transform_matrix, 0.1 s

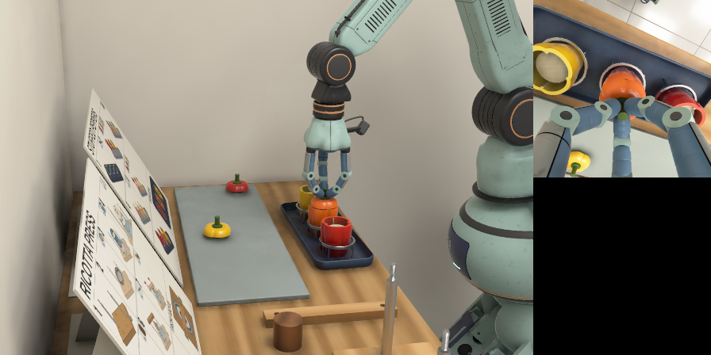R 354 110 102, 0 1 -100, -6 100 1, 5, tips 0 -10 146, 10 6 146, -9 5 146. Camera 482 1495 616, -1 -94 -33, -100 0 2
matrix: -0.998 -0.064 0.002 0.354 -0.064 0.998 0.005 0.110 -0.002 0.005 -1.000 0.102; gripper: 0.005; thumb: 0.000 -0.010 0.146; index: 0.010 0.006 0.146; middle: -0.009 0.005 0.146

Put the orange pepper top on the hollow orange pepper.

matrix: -0.998 -0.064 0.003 0.354 -0.064 0.998 0.005 0.110 -0.004 0.005 -1.000 0.100; gripper: 0.000; index: 0.009 0.005 0.146; middle: -0.008 0.004 0.146
